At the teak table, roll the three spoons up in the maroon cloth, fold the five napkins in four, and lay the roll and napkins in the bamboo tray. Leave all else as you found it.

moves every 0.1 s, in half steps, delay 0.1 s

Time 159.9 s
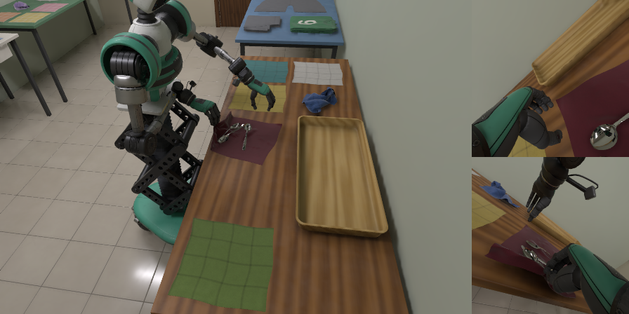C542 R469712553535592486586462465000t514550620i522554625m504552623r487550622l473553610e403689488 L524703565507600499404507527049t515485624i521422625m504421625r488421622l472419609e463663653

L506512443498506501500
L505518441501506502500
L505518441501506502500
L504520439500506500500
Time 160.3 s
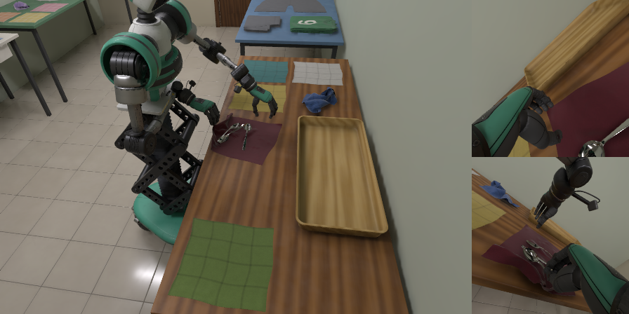C542 R469712553535593486586462465000t514550620i522554625m504552623r487550622l473553610e402689489 L525706553505600499405505530049t515485624i521422625m504421625r488421622l472419609e467667643

Rt501490505i499500501m500501502r500497500l500497500 L505520441500506500500
Rt501493505i499497501m500498502l500496500 L504522444500506500500
Rr500501500l500500499 L504520446501506502500
Rt501499501i499496499m500499500 L504520451e513504460
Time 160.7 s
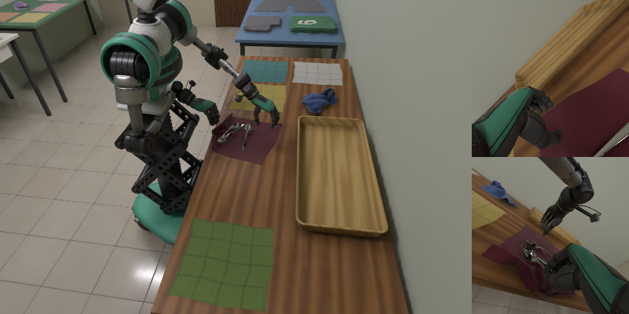C542 R469712553535593486586462465000t515544624i521555626m504552626r487548622l473550610e402689489 L527710542504600499406504534049t515485624i521422625m504421625r488421622l472419609e470670632

Rt501504498i499495498m501498499 L504518455498504501500
Rt501503499 L502512470
Rt501504499 L500504487
Ri500496499
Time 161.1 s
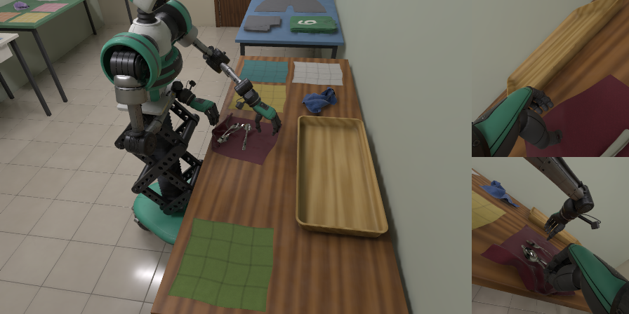C542 R469712553535593486586462465000t515544624i521553626m504551625r487551622l473553609e402689489 L527713534503600499407504537049t515485624i521422625m504421625r488421622l472419609e472671625

hold
R502500499t501503499 Lm500501500
R504500495t500500499i500498499m500501500r500502500l500502501 L500498500
R507500492499498498500t500495500i500501499m500504500r500505500l500505500 Lt500499500i500501500l500501500
